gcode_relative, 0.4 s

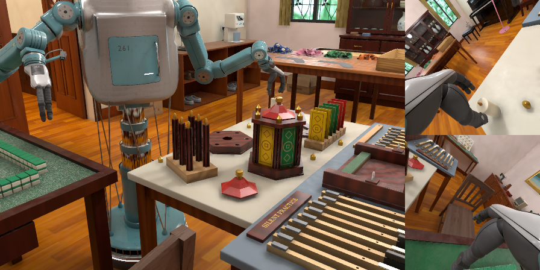R 474 -346 230, 0 0 -100, 100 0 0, 96, tips 15 -12 123, 21 106 124, 4 106 125. L 148 653 120, 0 -1 -100, 24 -97 1, 62, tips 15 -9 125, 21 -85 125, 4 -86 125. Base. Camera 1648 -318 544, -87 35 -34, 37 93 -1

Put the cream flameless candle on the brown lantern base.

T2 G91 G1 X-1.4 Y0.1 Z-25.0 A0.0 B0.0 C0.0 S52.8
T2 M100 (thumb) -0.1 -3.8 0.1
T2 M100 (index) 0.0 5.2 0.0
T2 M100 (middle) 0.0 5.6 0.1
